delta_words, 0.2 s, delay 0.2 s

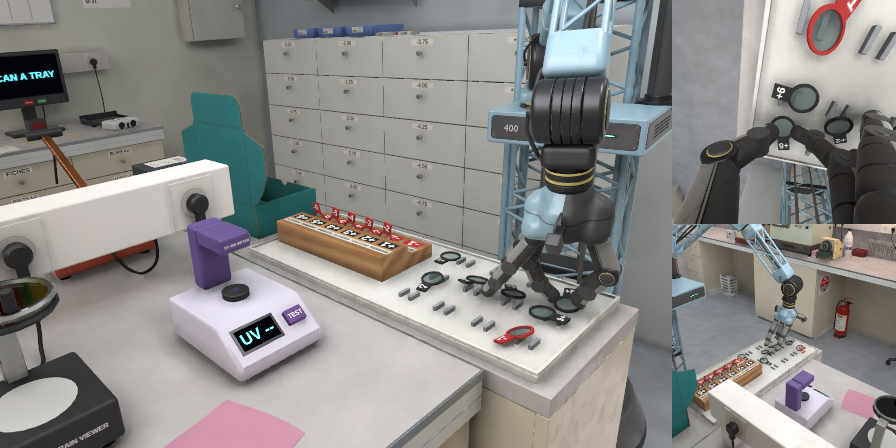R 321 390 708, 13 98 12, -82 3 57, 14, tips 0 -19 176, 30 108 170, 0 19 178, -30 105 172. Camera 430, -2 35 94, 100 5 0

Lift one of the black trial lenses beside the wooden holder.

R left 4 up 10 away 1 ccw 2 close 14t500506498i500499500m500488496r500496502
